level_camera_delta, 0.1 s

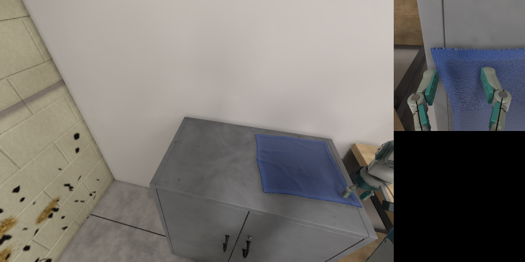R 534 560 313, 0 100 -1, -98 0 17, 45. Base. Camera 612, 0 65 76, 100 0 0

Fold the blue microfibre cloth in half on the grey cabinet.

R500506499 B500500500
